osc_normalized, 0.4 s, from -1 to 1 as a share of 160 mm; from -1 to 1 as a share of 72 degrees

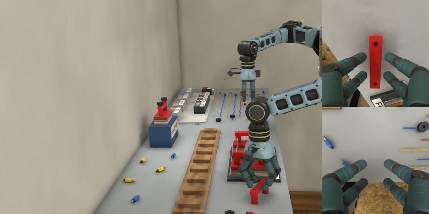R 392 -268 131, 0 0 -100, 1 -100 0, 27, tips 19 -22 131, 19 22 131, -19 22 131, -19 -21 132. L 363 484 49, 0 0 -100, 92 -40 0, 28, tips 19 22 131, 19 -22 131, -19 -22 131, -19 22 131. Base. Camera 393 1740 596, 19 -95 -24, -98 -18 -6

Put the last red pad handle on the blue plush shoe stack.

[0.000, 0.000, 0.000, 0.000, 0.000, 0.000, 0.51, 0.000, 0.000, 0.000, 0.000, 0.000, 0.000, 0.000, 0.000, 0.000, 0.000, 0.000, 0.000, 0.003, -0.001, -0.019, 0.000, 0.000, 0.000, 0.51, 0.000, -0.020, 0.000, 0.000, 0.013, 0.000, 0.000, 0.015, 0.000, 0.000, -0.016, 0.000, 0.000, 0.000, 0.000]
